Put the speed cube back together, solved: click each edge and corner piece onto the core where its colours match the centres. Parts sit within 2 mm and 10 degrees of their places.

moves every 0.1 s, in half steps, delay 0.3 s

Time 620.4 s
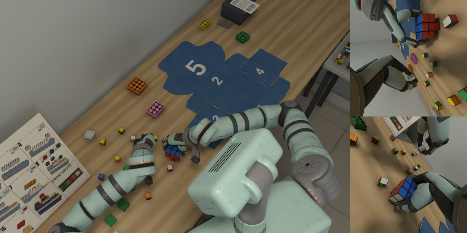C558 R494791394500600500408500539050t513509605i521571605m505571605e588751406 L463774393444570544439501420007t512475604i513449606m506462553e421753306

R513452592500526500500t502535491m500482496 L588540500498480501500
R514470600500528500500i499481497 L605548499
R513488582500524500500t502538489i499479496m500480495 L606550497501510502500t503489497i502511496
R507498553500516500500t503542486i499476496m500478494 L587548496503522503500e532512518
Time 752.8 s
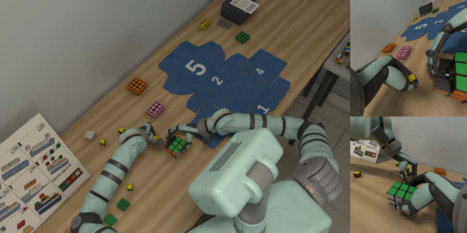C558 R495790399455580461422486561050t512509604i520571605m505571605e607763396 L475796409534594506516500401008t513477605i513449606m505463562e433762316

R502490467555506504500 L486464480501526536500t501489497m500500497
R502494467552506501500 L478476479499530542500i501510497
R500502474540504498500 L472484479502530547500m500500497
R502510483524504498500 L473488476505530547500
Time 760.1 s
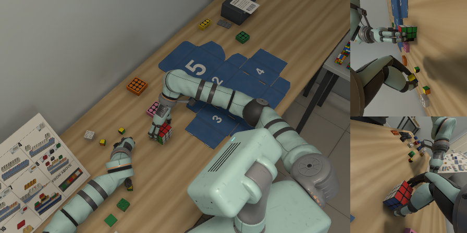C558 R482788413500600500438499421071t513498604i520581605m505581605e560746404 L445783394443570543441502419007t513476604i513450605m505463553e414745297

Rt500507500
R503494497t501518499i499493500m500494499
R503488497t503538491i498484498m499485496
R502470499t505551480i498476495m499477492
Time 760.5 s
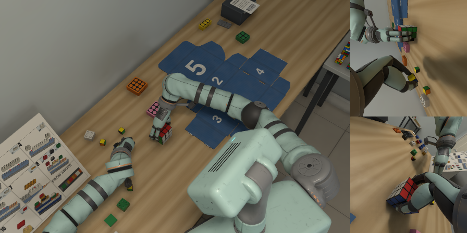C558 R482792413500600500439500421054t513506605i520572605m505572606e559748403 L445783394443570543441502419007t513476604i513450605m505463553e414745297

R502452499t505549481i498475495
R503446497t505550479i498471494m500473491
R503450497
R502468499
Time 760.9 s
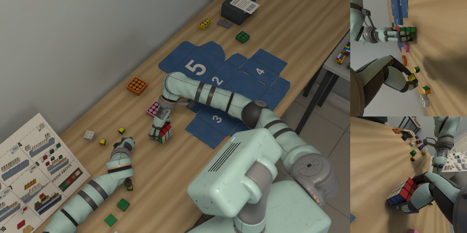C558 R482789413500600500439500421050t513509605i520571605m505571605e560747403 L445783394443570543441502419007t513476604i513450605m505463553e414745297

Rt505548480i498472494
Rt504545483i498474495m499475493
Rt504542486i498476496m499477494
Rt503539487i497478496m499479494
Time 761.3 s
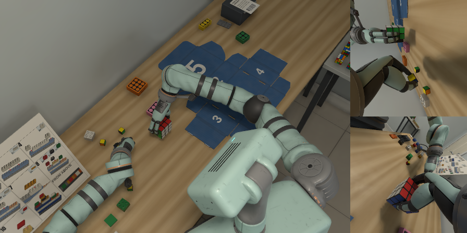C558 R482780413500600500438500421050t513509605i520571606m506571605e560742405 L445783394443570543441502419007t513476604i513450605m505463553e414745297

Rt503537489i497480497m499480495
R504496499t503536490m499481495
hold
Rt503539488i498479496m499480494
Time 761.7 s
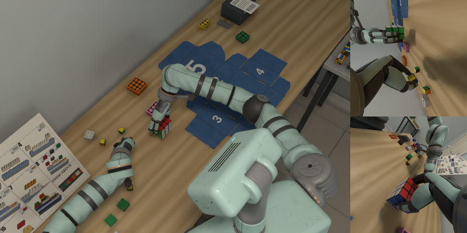C558 R482780413500600500439500421050t513509605i521571605m506571605e560742405 L445783394443570543441502419007t513476604i513450605m505463553e414745297

Rt504541487i498478496m499478494
Rt504543486i498476496
Rt504543485
R503498497500506500500i498477496
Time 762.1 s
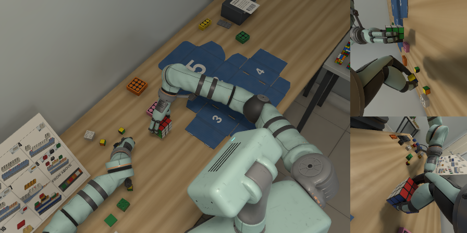C558 R482780413500600500439500421050t513509605i520571605m505571605e561742405 L445783394443570543441502419007t513476604i513450605m505463553e414745297

R504498499500518500500 Lt500489497m500499499
R504498502500532500500
R505500503501546502500
R505502503501554502500
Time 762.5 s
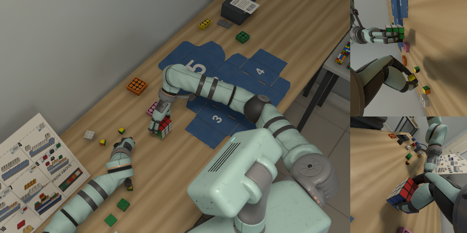C558 R482780413500600500436500424050t513509605i520571605m505571605e561742405 L445783394443570543441502419007t513476604i513450605m505463553e414745297

R505502503498556501500
R504502502498556501500
R505502503500556500500
R505500503500554500500
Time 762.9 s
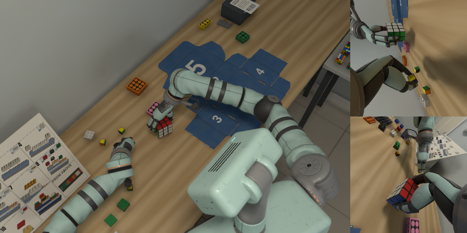C558 R482781414500600500413500451050t513509605i520571605m505571605e570745407 L445783394443570543441502419007t512476604i513450605m505462552e414745297

R504502502500554500500
R503502503500556500500e513508497
R504502502498556501500
R504500502498556501500
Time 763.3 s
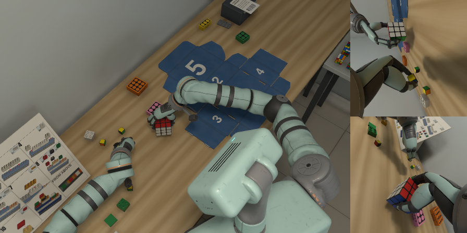C558 R483782415500600500400500492050t513509605i520571605m505571605e577746408 L445783394443570543441502419007t512476604i513450605m505462552e414745297

R505502503500556500500
R504502505500556500500
R503502503500558500500
R504500502501558502500
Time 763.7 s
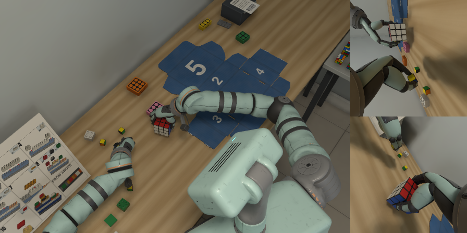C558 R484783416499600500406500535050t513509605i520571605m505571605e580747408 L445783394443570543441502419007t512476604i513450605m505462552e414745297

R504500502501556502500
R504502502500556500500
R504502502500556500500
R503502503500556500500t503542486
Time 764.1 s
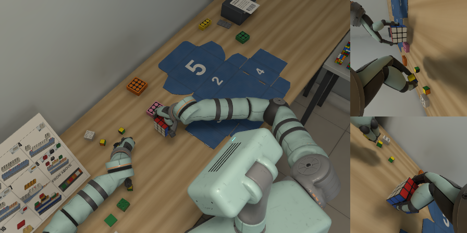C558 R484784418499600500430499571050t513509605i520571605m505571605e576748407 L445783394443570543441502419007t512476604i513450605m505462552e414745297

R503502503500556500500
R504502502500556500500
R504504502500556500500
R503514500500548500500t501523496i499488499m500488498
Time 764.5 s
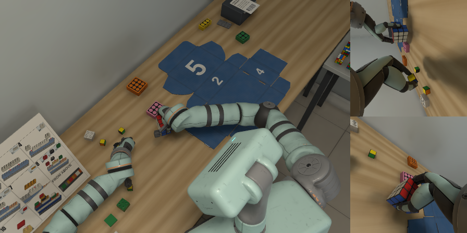C558 R485785419499600501466499594050t513509605i520571605m505571605e569751404 L445783394443570543441502419007t512476604i513450605m505462552e414745297

R503524500500538500500t501500500i500500501m500499500
R503520500500524500500t500499500i500501500m500501500
R503508497t500499500i500502500m500502500
R503498497500502500500t500499500i500502500m500502500
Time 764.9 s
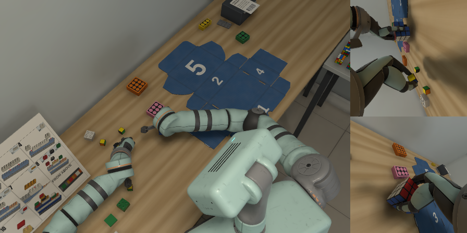C558 R485788419499600501504499600051t512508605i520571605m505571605e560754400 L445783394443570543441502419007t512476604i513450605m505462552e414745297

Rt500499500i500503500m500503500
Rt500492499i500508500m500508500
Rt500489500i500511500m500511500
Rt500492500i500508500m500508500
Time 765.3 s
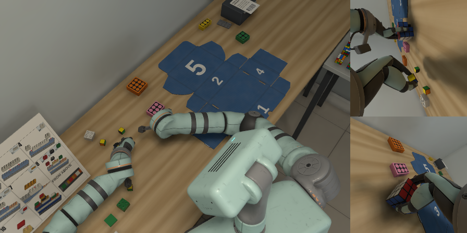C558 R485791420499600501512499599057t513505604i520574606m505574606e558755398 L445783394443570543441502419007t512476604i513450605m505462552e414745297

Rt500497500i500502499m500502499 L503498500
Rt500501500i500497500m500498500
Ri500497500
Rt500501500
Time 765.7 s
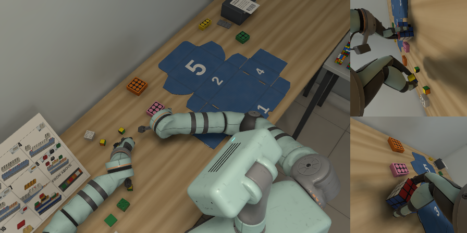C558 R485791420499600501512499599077t512496604i520585606m505584606e557755398 L445783394443570543441502419007t512476604i513450605m505462552e414745297

Ri500499500m500499500
R503498497 Lt502489497
R503502497
R502504499 L507496499
R502498499 L527498499
R503486500 L553500498
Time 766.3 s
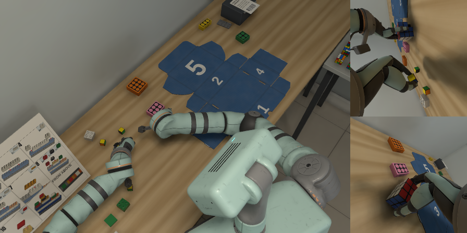C558 R485791420499600501512499599072t512497604i520581606m505581605e558755398 L445784394443570543441502419007t513476604i513450605m505462552e414745297

R504464499498498501500 L587502499
R503446497498494504500 L610506498
R504444499495480509500 L618508499
R506452501489466514500 L618510499
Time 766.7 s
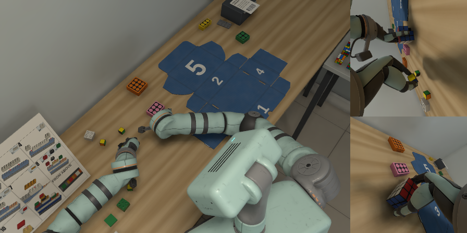C558 R485791420499600501512499599072t512497604i520581606m505581605e558755398 L451784394443570543441502419007t513476604i513450605m505462552e416748300

R507470502482458520500 L617514498e571548556
R505486503482454522500 L608518497501502502500
R505494503483452524500 L583526497501504504500
R505498503483450524500 L552534494502506506500t501492498i501507498
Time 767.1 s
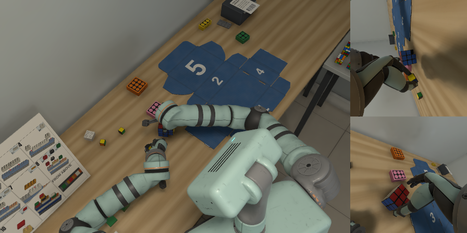C558 R485780420493600496497504600072t512497604i520581606m505581605e562752402 L475786395443570543442502419007t513476604i513450605m505462552e429760313

R503498503482450522500 L528532493502504506500t500497499i500503499
R500498503482452522500 L511526494501502504500t500501500i500499500
R503500503482452522500 L505516493t500501500i500499500
R503500503482452522500 L505508493t500502500i500498500
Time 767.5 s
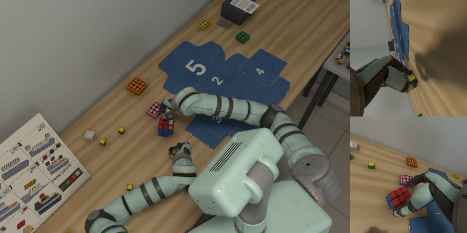C558 R486779420481596477460514591072t512497604i520581606m505581605e575755404 L494792394442568545440501420008t513476604i513450605m505462552e442768320

R500498503483452524500 L503500495t500502500i500498500
R500500503483452524500 L502492496t500506500i500493500m500500501
R501500502482450522500 L503474495i500492499m500500502
R501504502484452521500 L501458494497500497500t500503500m500501506e493486511
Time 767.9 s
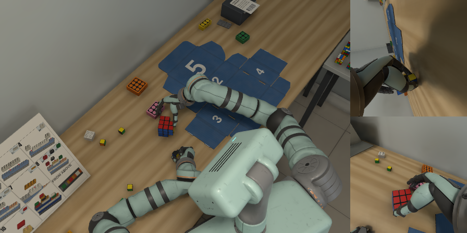C558 R486778420478587457427515567072t512497604i520581606m505581605e581757403 L496797393441567546439500421010t513478604i513448606m505462552e444770319

R500520503485456520500 L475454507490500488500i500497500m500500505
R498536501488460517500 L443460525481498477500t500499500m500500505
R497546497492474512500 L416468540475496466500m500500504
R499548496497488505500t500503500i500499500m500498500 L400476548470496460500m500501504
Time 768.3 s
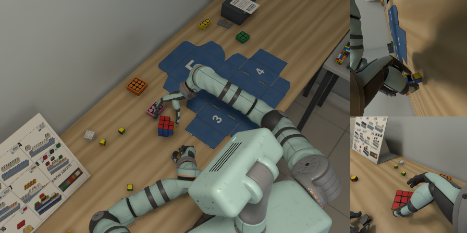C558 R486779421484577438406508534072t512497604i520581606m505581605e576758402 L496792393442568545439500421019t513483604i513441605m505462555e443769320

R502536496t500508500i500493500m500492500 L392480552470496457500
R503518497t500512500i500489500m500488500 L392482554470496457500
R503506497t500512500i500490500m500488500 L392486554470496457500
Rt500511500i500490500m500489500 L394490553470496457500
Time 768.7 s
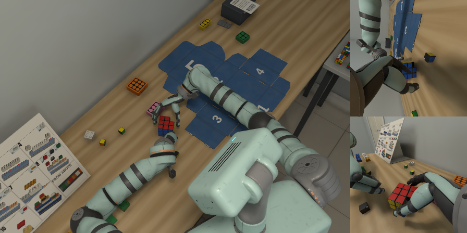C558 R486789421491570430401500513071t512498604i520581606m505581605e566758399 L480787400459587529440499420018t513482604i513439605m505463561e431757319

Rt500508500i500498500m500496499 L398494549473496460500
R502494499t502529495i499489499m500487497 L412498544479498465500
R503480497t504547485i498480497m499479493 L443500528487498477500
R505466496500504500500t505551480i498476495m499475491 L473500511492500491500
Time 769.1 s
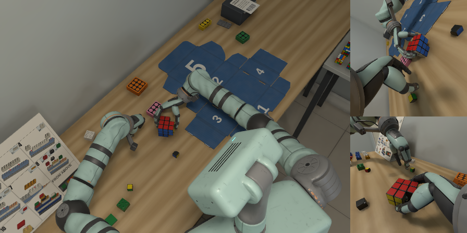C558 R486792421491571430401500513053t513506605i520571606m505571606e565759399 L456785412490599506443499418018t513482604i513439605m505463562e426746321

R506462492500516500500t505551479i498473494m499472491 L488498502
R510466487500528500500 L496498498
R516480482500542500500
R521494475498550501500e578552470
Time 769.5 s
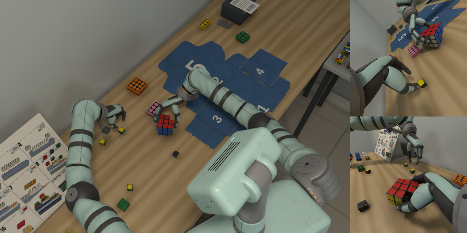C558 R486789421490571430401500514050t513509605i520571606m505571605e567759399 L442785419509599494444500417018t513482604i513439605m505463562e433741331

R526500466500548503500t504547482i498475495m500474492
R527500460500540503500t504544485i498477496m500476493
R522498464498524501500t503540487i499479496m499478494
R514496473500510500500t503538489i499481497m499479495
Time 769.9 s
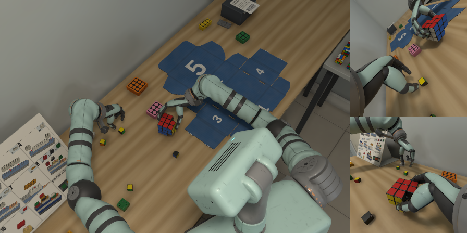C558 R488785417470571436410501543050t513509605i520571606m505571605e583768396 L442785419508599494443500418018t513482604i513439605m505463562e434741332

R507498484t503536490i499482497m499480495
R504498492t503535491i499483498m500481496
Rm500481495
R503496497t503537489i499481497m499480494
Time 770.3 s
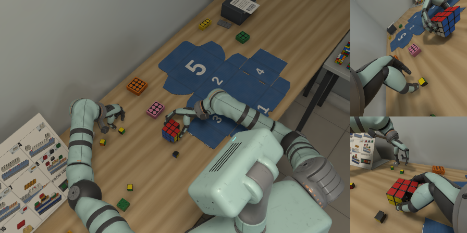C558 R493785411457571444421499561050t512508605i520571606m505571605e595774390 L442785419508599494443500418018t513482604i513439605m505463562e434741332

Rt504543486i498478496m499477493
Rt504547483i498476495m499475492
Rt505550479i498474494m499473491
hold
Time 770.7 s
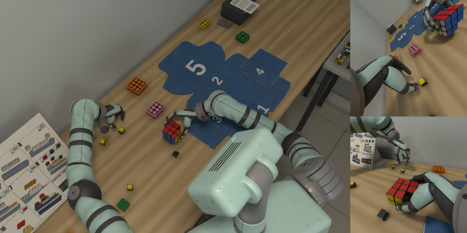C558 R493785410457571444421500561050t513508605i520571606m506571605e596774390 L442785419508599494443500418018t513482604i513439605m505463562e434741332

R499498498t505549480
Rt505548481i498476495m499474492 L501494494
Rt505545484i498477496m500476493
Rt504541487i498480497m500478494
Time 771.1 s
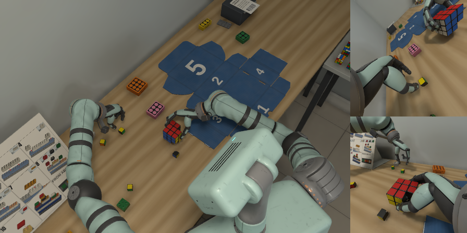C558 R493785410457571444421500561050t512508605i520570605m505571605e596774390 L442785419508599494443500418018t513482604i513439605m505463562e434741332

R500496497t504538489i498481497m500479494
Rt504536490i498482497m499481495
R501500494t504534492i498483498 L503504495
R501510486497502500500i499484498m499482496 L506516492
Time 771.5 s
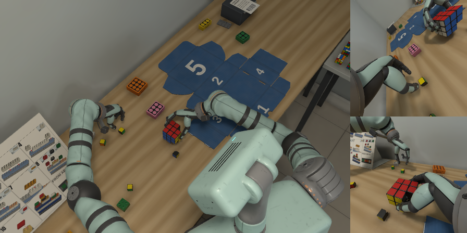C558 R493785410457571444421500561050t512508605i520571605m506571605e596774390 L442785419508599494443500418018t513482604i513439605m505463562e433741331

R504518476t503537490i499482498m499480495 L508528491
R505522468t503543486i499479496m499478493 L508538491502498499500
R505518465t504548481i498475495m499474492 L506536492t500496501i500505500
R504510471t505550479i498474494m500473491 L503526495500500500500
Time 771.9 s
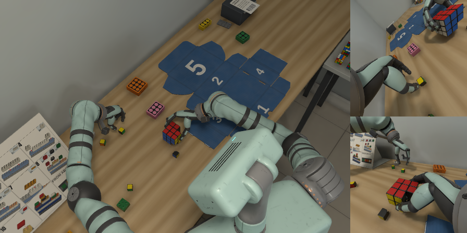C558 R493787409457571444421500561051t513508605i520571605m505571605e596775389 L442787418508600494443500418018t513482604i513439605m505463562e433742331

R504502476503500500500t505551478i498473494 L502514496t500496500i500505500
R502496483507500502500 L503506497t500494500i500506500
R502490483520500502500t505549480i498475494 Li500505500
R504484479535500502500t504545484i497477496m498476493 L500496497t499496500i500506500
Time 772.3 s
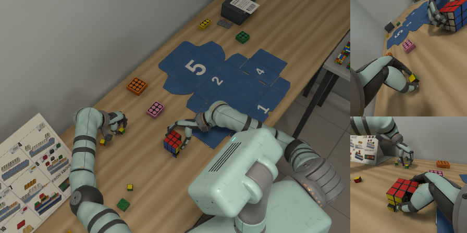C558 R494791402457570444421501562050t513508604i520571605m505570605e598778385 L443795418509599495444500417014t513480605i513442606m505463562e434747330

R504480476548500505500t504541487i498480497m498479494e506522472 L502492496t500499499i500502499
R503480472552500507500t503536490i498483497m498481495 L505486493501500502500t500495498i501506498
R503482469553502505500t503534492i499484498m499482496 L510474490505498506500t501490497i502509497m500500497
R505486468556504506500t503532492m500483496 L517460486507494512500t501488497i502511497
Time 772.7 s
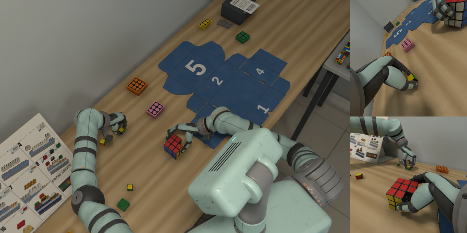C558 R495790399455578456421490561050t513508605i521570605m506570605e600780382 L443796418509599494444500417008t513475605i513447606m505463562e435747330

R503488466556506506500t502533492 L519460479511486520500
R502492467554508503500t502537490i499482498m500481495 L517472470516476529500m500500497
R501500473544508500500t504547482i498476495m499475492 L518484465516472536500
R502508480529504497500t505550479i498474494m499473491 L518490462516476539500m500500497
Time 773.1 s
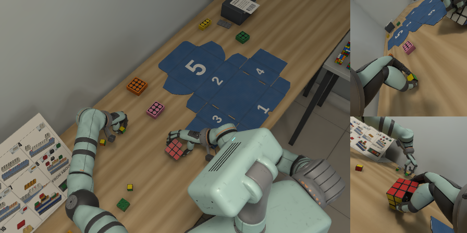C558 R495787394451587491424462552051t513508605i520571605m505571605e602787372 L445792416504600498446500416006t513475604i514448605m505463560e430747326

R504514489515502496500t505551479i497473494 L518492462518482542500
R505520496505502496500m499472491 L517492460519492546500
R504524499t505548480i497471494 L515492462521502548500m500500498
R504528502497502497500i498472495m499471491 L515494462519514546500
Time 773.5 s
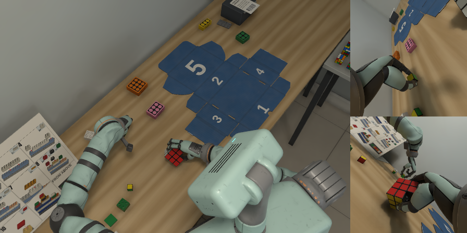C558 R496786389450584522426446540050t513509604i520571605m506571605e602792360 L448787409477597508462499407006t513474604i514448606m505463557e423745316

R503528503 L514494463518524542500
R501526502496502495500 L509494467520532538500m500499498
R500522503 L507496471517532530500
R498516504 L505498478512526524500
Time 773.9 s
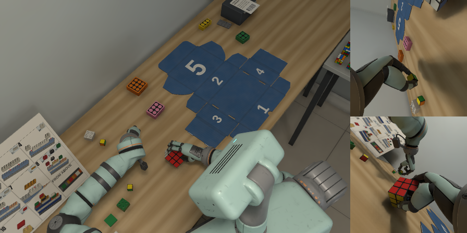C558 R496788388450583525427444539050t513513604i520575605m506575605e602793358 L451786401446581524461501408006t513474604i514448606m505463555e421749311

R498508507495500497500 L503498487507516515500
R495498509492500496500
R494486515483498495500
R495472522469496497500t505546479
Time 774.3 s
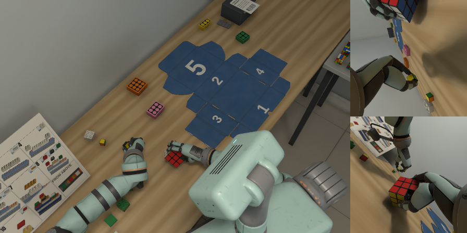C558 R496788388451583525427445540050t512514604i520576605m506576605e602793357 L453784395437562547441501419007t513474604i514448606m505462553e418750302

R500462531458492499500
R503458544454490501500t505545481i498473495m499472492
R504464569458486506500t505544483i498474496m499473493 L503496497
R507474597466478512500t504543483i498475496m499474493 Lt502489497
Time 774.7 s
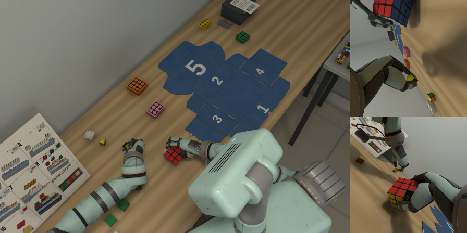C558 R495785391453587513425453546050t513511604i520574605m506574605e599791364 L452785395436560549439500421007t513474604i514448606m505462553e417750301

R508482617469476510500t504542485i498476497e506432580
R508486627464478501500t504541485m499475494e474430578
R506490624461478490500i498477497
R502494617459480482500
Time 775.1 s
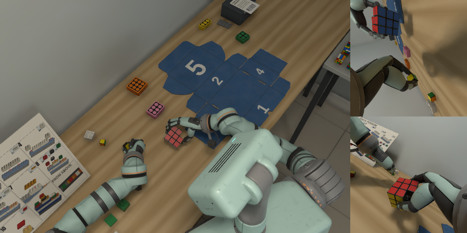C558 R495779405450584479420465549050t512511604i520573605m506573605e600780383 L453784395436560549439500421007t513474604i514448606m505462553e417750301

R501496597462486479500t504540486i498478497m499477494
R502496568471490480500
R503498539483494485500
R502498512494498492500
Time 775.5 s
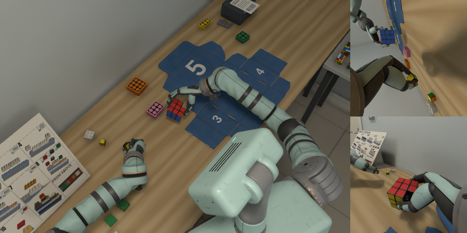C558 R497777432462576448411484542050t512511604i520573605m506573605e589762400 L453784395436560549439500420007t514474604i514448606m505462553e417750301

hold
hold
hold
R502498499500502500500
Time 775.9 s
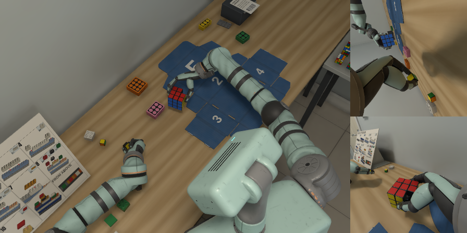C558 R497776442473570434407500538050t512511604i520573605m506573605e576751406 L453784395436560549439500421007t514474604i514448606m505462553e417750301

hold
L500498500
hold
hold
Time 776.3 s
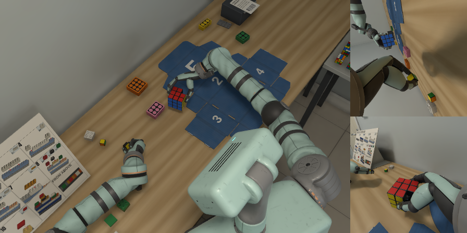C558 R497776442473571435408500539050t512511604i520573605m506573605e577751406 L453784395436560549439500421007t514474604i514448606m505462553e417750301

hold
R492496478500510500500
R481496454500520500500
R466502430500520500500t504541485
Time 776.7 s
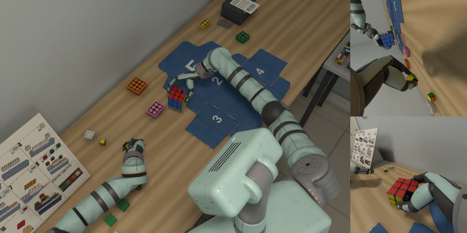C558 R497777442472571435408500539050t512511604i520573605m506573605e577751406 L452785395436560549439500420007t514474604i514448606m505462553e417750301

R456516412498512501500
R452536413498496501500
R455550423498480501500t503532491i499483498m499482496
R467550444500480500500t501511499i500494500m500494500
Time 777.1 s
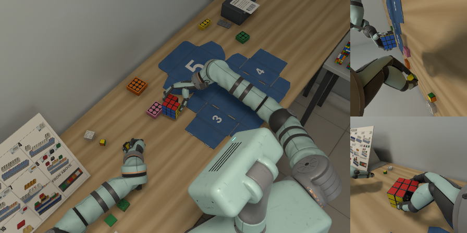C558 R491778431465571439413500550050t512511604i520573605m506573605e584758403 L453784395436560549439500421007t514474604i514448606m505462553e417750301

R482540465500488500500t500499500i500501500m500501500
R492528481t500499500i500502500
R498514491t500499500i500502500m500502500
R503504497t500499500i500502500m500502500 L502496499
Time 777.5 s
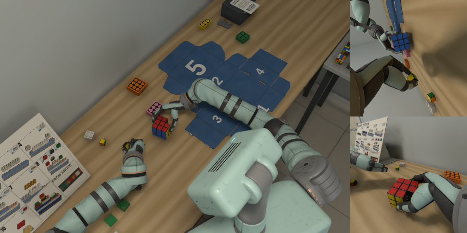C558 R483789416472571435408500540052t512509604i520573605m506573605e580765398 L452785395436560549439500420007t514474604i514448606m505462553e417750301

R502500499503500497500t501496499i500505500m500506500
R500496497513500494500t501489499i500509500m500510500
R499494496525500490500t501492500i500507500m499507500
R499492493537500485500t500496501i500502500m499502500
